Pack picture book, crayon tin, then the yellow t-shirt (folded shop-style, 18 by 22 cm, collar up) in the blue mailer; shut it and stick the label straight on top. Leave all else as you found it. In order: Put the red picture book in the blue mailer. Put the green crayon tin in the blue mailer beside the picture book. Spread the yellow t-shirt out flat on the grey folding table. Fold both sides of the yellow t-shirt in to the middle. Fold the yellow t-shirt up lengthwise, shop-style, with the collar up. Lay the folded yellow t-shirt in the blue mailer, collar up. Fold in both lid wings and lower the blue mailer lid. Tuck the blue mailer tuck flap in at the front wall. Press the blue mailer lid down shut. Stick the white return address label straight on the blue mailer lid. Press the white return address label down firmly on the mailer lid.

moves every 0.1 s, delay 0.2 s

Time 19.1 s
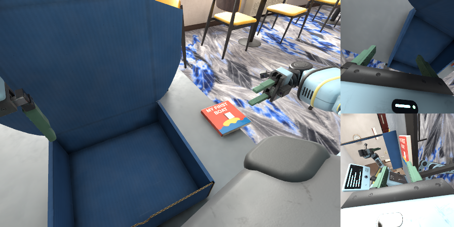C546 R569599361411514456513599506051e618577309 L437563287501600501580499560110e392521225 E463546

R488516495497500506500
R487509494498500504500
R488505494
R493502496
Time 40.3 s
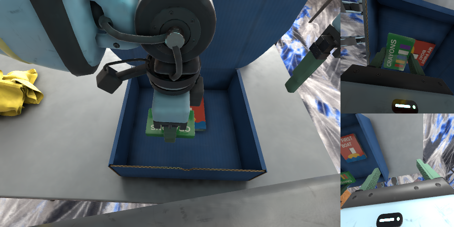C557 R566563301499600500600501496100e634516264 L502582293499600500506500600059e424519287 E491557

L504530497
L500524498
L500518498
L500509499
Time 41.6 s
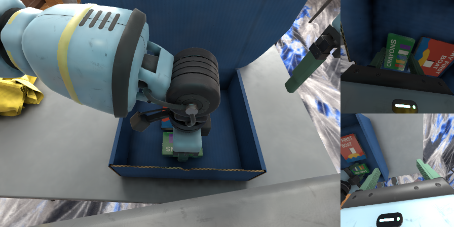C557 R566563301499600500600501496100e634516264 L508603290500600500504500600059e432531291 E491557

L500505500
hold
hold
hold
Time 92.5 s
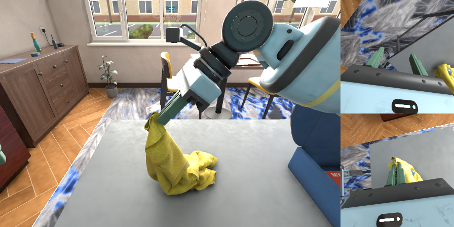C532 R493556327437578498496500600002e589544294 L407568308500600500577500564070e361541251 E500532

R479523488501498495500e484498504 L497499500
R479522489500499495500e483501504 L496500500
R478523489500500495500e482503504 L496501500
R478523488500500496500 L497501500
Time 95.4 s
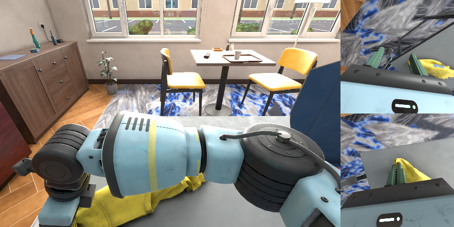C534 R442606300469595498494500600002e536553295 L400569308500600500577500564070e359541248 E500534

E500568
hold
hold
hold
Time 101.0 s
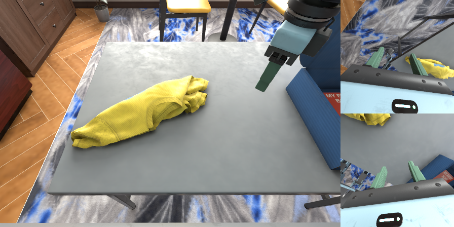C554 R553572322499600500565500576059e616531280 L400562310500600500577500564070e360535250 E500554

R490500504500487500500 L520505498500488500500
R488501504500485500500 L524506498500487500500
R487501504500485500497 L526507498500485500497
R488501505500484500500 L527509497500484500500
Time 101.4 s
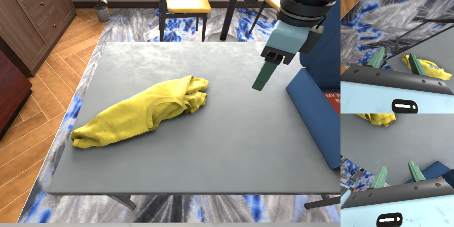C554 R550572323500600500553500585059e614531282 L406563309500600500567500574067e361535252 E500554

R488501505500484500500 L527510497500485500500e506497511
R488502505500484500500 L528511497500485500500e508495513
R487502505500484500500 L529511497500485500497
R488502506500484500500 L529511497500485500500
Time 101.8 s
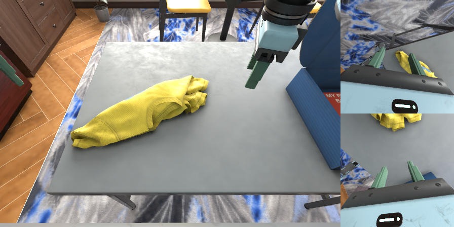C554 R545572325500600500531500595056e609532285 L418567308500600500549500587064e363534257 E500554

R488503506500484500497 L529512497501484500500
R488502506500484500500 L530512497501484499500
R488502505500484500496e489499505 L531513497500484499500
R489503505500485500500e491498505 L531514497500485500500e515497519
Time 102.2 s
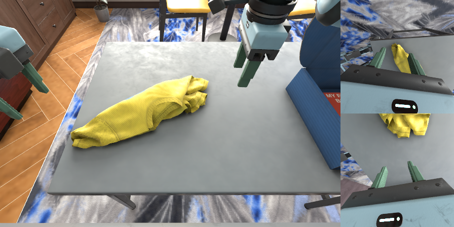C554 R540574328500600500507500600056e604533289 L430572307499600500527500596061e368533264 E500554

R489503506500484501500 L531516497500485500497
R489503506500484501500 L532516498500485500500
R488503506500484500500 L533519497500484500500
R489503506500484500500 L534520497501484500500
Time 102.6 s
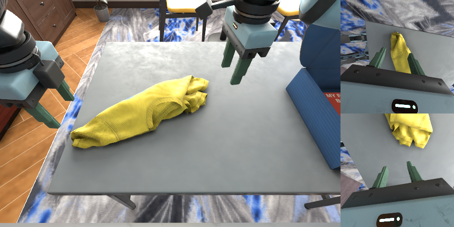C554 R535575330500600500483500599052e600533291 L444578305500600500504500600058e374533273 E500554

R489504506500484500497 L533520497501485500500
R489505506500484500500 L531519497500487499500e524502519
R489505506500484500500 L527517498500488499497
R489506507500485500500 L520512498500491500497
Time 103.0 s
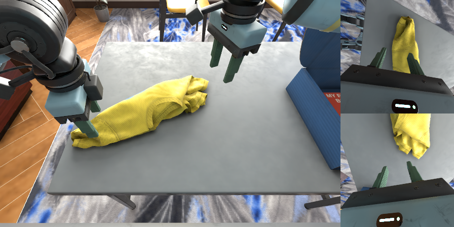C554 R530576333500600500459500591049e595534294 L459587304499600500481500598058e385535283 E500554

R489507507500485500500 L514508498500494500500
R489508506500484500500e489502504 L508505499
R489508506500484500500e490500503
R489508507501484500500
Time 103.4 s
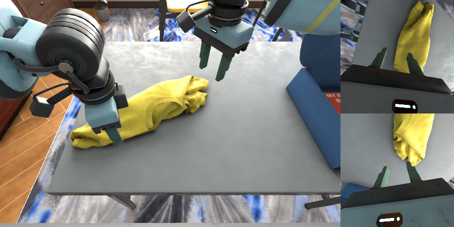C554 R525579336500600499439500579049e589536296 L468593303500600500467500594055e392535288 E500554

R490510507500484500500
R490511507500484500500
R490510508500485500500
R489510507500484500500
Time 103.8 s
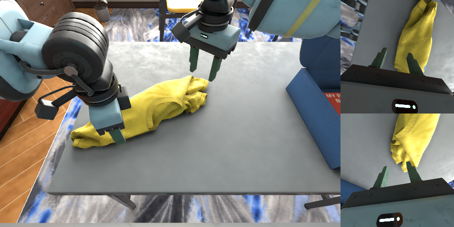C554 R520583339500600500421501561049e584537298 L469593303500600500467500594055e393536289 E500554

R490511507500484501500
R491510507500486501500 L500500500500499500500
R493509506500488500497
R494507504500491500500
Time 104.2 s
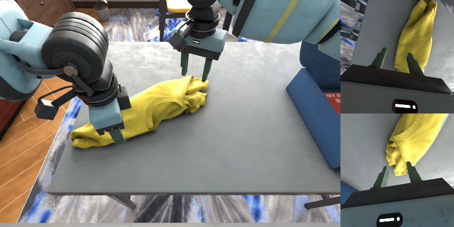C554 R516587342500600500409500541049e579540299 L469593303500600500467500594055e393536289 E500554

R496505503500493500500
R498502502
hold
hold
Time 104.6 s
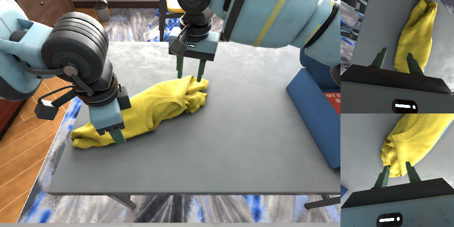C554 R513591344500600499404500527046e576542300 L469593303500600500466500594055e393536289 E500554

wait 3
R499504500501501500500 L500504502
R499508500501502500500 L501509503500499500496
R498513500500503500500 L503513504
R498516500499503500500e497505501 L503516504500499500497
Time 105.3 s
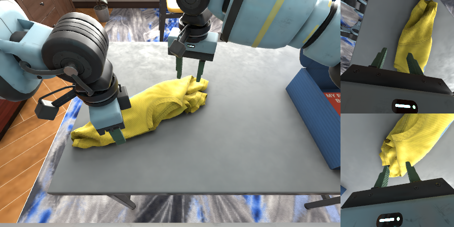C554 R513591344500600500404500527046e576542300 L469594303500600500466500594055e393536289 E500554

R498519500500503500500 L502520503500498500500
R499519500500503500500 L501521502
R500518500500502500500 L501519501
R500515501 L500516500
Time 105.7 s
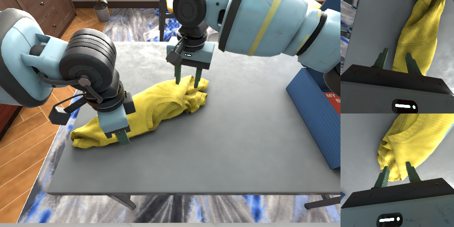C554 R512598344500600500405500531046e575544300 L470601305500600500464500593048e394540290 E500554

R500512500 L500512499
R500508500 L500509500
R500504500500500500497
R500502500500500500496
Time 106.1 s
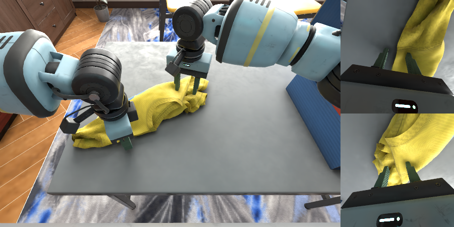C554 R512604344500600500405500533046e575548300 L470608305500600500463500593048e395544290 E500554

hold
R501501501500500500503
hold
R500500501
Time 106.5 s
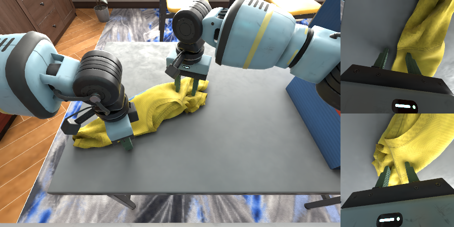C554 R512606344500600500405500533042e575549300 L470608305500600501463499593048e395544291 E500554

hold
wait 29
R500501500500500500490 L500502500499500499486
R500501500500500500490 L500501500499500499474
R500500500500500500490 L500501499499500500500
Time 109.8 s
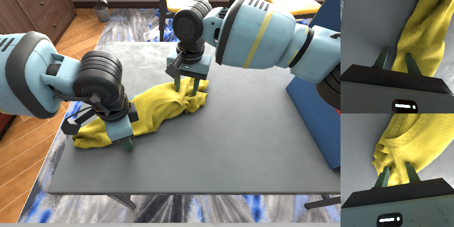C554 R512605344500600500405500533045e575549300 L470608305500600501463499593048e395544291 E500554

R500500500500500500490
R500500500500500500490
R500501500500500500497
hold
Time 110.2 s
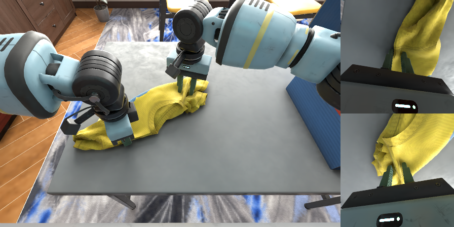C554 R512605344500600500405500533025e575549300 L470608305500600501463499593022e395544290 E500554

R500500500500500500490 L500501500499500500490
L500501500499500500490
R500500500500500500497 L500501499500500500496
hold
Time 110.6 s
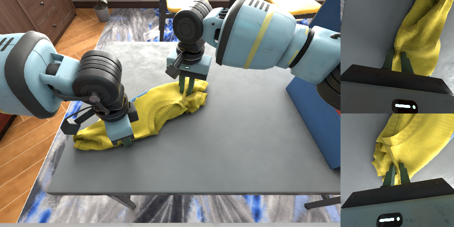C554 R512606344500600500405500533012e575549300 L470608305500600500463500593014e395544290 E500554

R501500501500500500503
hold
R500501500500500500495 L499501500499500500495
R499501500500500500495 L499501500499500500495
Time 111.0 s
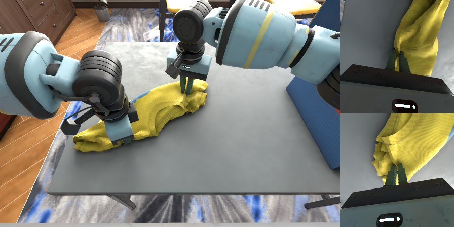C554 R512605344500600500405500533011e575549300 L470608305500600501463499593010e395544290 E500554

R500500500 L500501500
hold
hold
hold
hold
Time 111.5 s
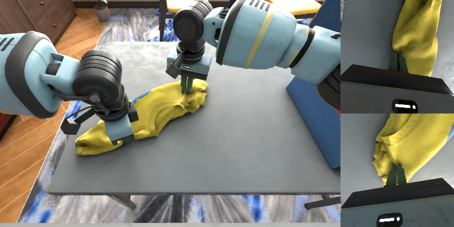C554 R512605344500600500405500533004e575549300 L470608305500600500463500593003e395544290 E500554

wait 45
R500496500 L500497500
R500491500 L500492500
R500486499 L500486500
R500483499 L499483500e499488499
R500482499 L499482500e500487499
R500483499 L500484500
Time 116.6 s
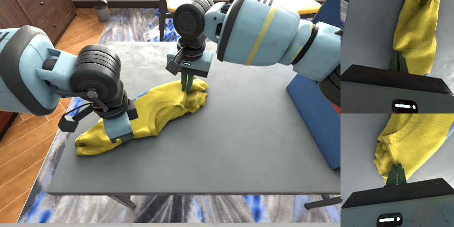C554 R512602344500600500405500533004e576547300 L470605305500600500463500593003e394543290 E500554

R500487499 L501487500
R500491500 L500491500
hold
L500499500
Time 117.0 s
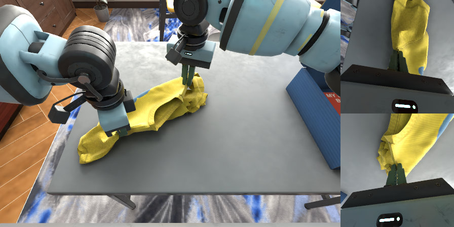C554 R512595344500600500405500533004e576544300 L470598305500600500463500593003e394538290 E500554

hold
R500500500
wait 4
R502496498501503500500e504493499 L499494503501501500500
R504491496502507500500e507491499 L499487506502502500500
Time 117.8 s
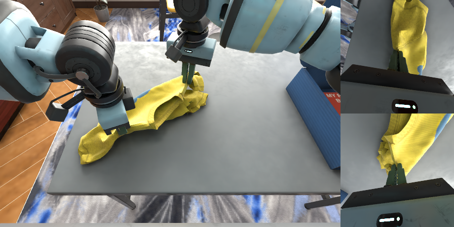C554 R512594344500600500405500533004e576543300 L470597305500600500463500593003e394538290 E500554

R507485495503510501500 L499480508503502500500
R509482494503512501500 L499476510504503500500
R509477494504514501500 L499471513505504501500
R509476493505515502500 L499469514506505501500
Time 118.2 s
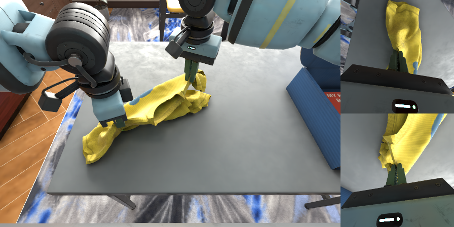C554 R514589342499600503410498543004e579540299 L470590307500600503466497594003e394535289 E500554

R510475493505515502500 L498469514506504501500e501483497
R510475494504515501500 L499468514505504500500e500482496
R508474495504516501500 L499469514505505500500e503483497
R508474496504516502500 L499469514506505501500
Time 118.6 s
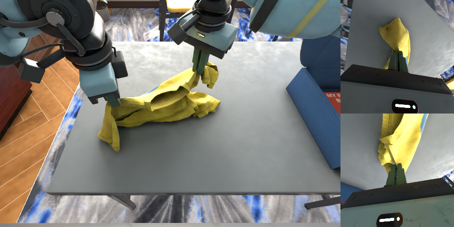C554 R518578339498599511422492562004e586536297 L469577313500599512472488595003e394529288 E500554

R508474497505515502500 L500469514506504501500
R508474498505515501500 L500469514506504501500
R507473500506514502500 L500468515508505501500
R506472501507513503500 L499468516511505502500
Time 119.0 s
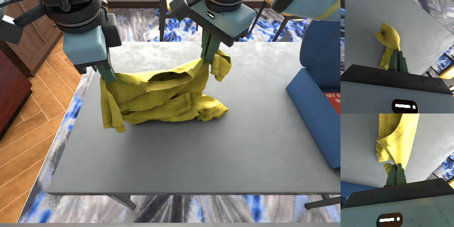C554 R522567338499598518438485577004e590530295 L469563319500598520479480596003e395522287 E500554

R505472501508512504500e507484493 L500468516511504503500
R504471502509512505500 L501468516511504502500
R505471503510512506500 L500468517511505502500e502484494
R505470503511511505500 L500468517511505502500
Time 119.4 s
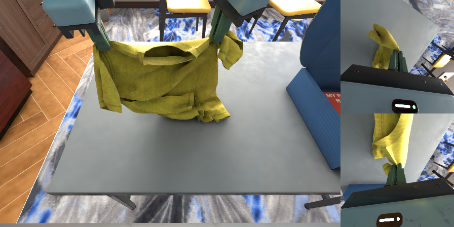C554 R524555338498596529456473586004e592524293 L469549326499594535486466593003e397516286 E500554

R505470502511511505500 L500468515511504502500
R504469502511511505500 L501467515511504502500
R504468502510511505500 L501467515511505503500
R504467502510511505500 L500467514511505502500
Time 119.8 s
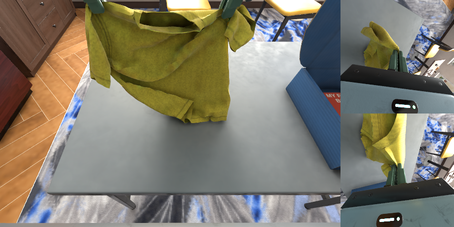C554 R526542339497590544474457586004e596518289 L469535333499587550493450587003e398510284 E500554

R504466502511511505500e501484492 L500466512512503501500
R504464503511511505500e500482491 L499466511512501501500
R504462503512508504500 L500465511512501501500
R503460505514504503500 L500465511512501500500
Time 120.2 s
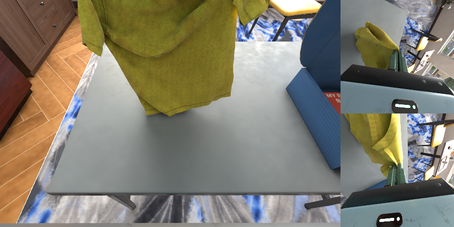C554 R528527340499581558491442581004e596512286 L469520339500577564500436577003e400505282 E500554

R503458507515502501500 L500465510513500500500e503497500
R503457508515501501500 L500466510512500500500
R502459508514501501500 L500469509511500500500
R502463508513501501500 L500472506510500500500e505496500
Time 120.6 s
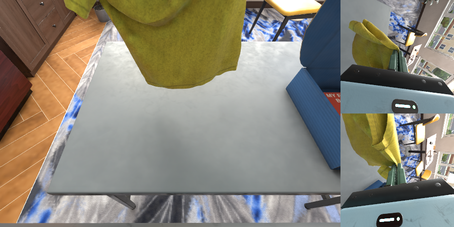C554 R529509343500568574499426568004e596505283 L469505343501564577500423564003e401502280 E500554

R501472506510500501500 L500479504507500500500e504501503
R502481504506500500500 L500486503505499500500e503502503
R501491502503500500500 L500493502
R500497501
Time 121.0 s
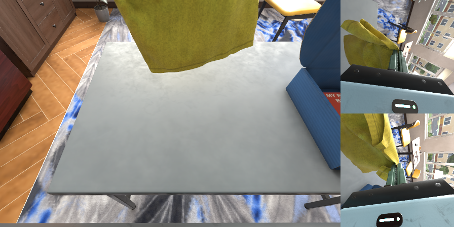C554 R530496345500555583500417555004e595501281 L469495346501555583500417555003e403501281 E500554

hold
hold
hold
hold
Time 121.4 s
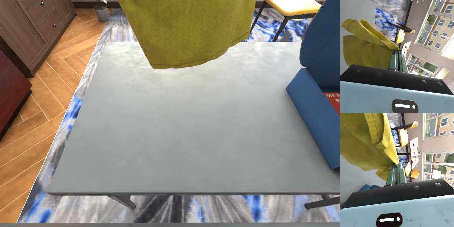C554 R530493346500553585500415553004e595501280 L469493346500553585500415553003e404501281 E500554

E500493
E500470
E500439
E500411
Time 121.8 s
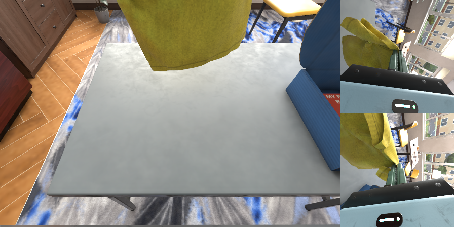C553 R530494346500553585500415553004e595501280 L469494346500553585500415553003e403501281 E500553

E500401
E500412
E500441
hold
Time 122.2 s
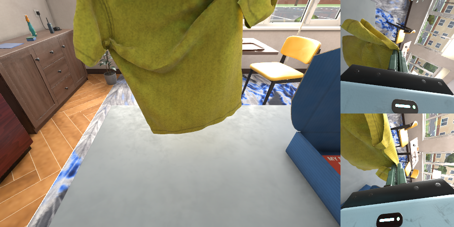C533 R530500344500553585500415553004e595507278 L470500344500553585500415553003e403507279 E500533

hold
hold
hold
hold
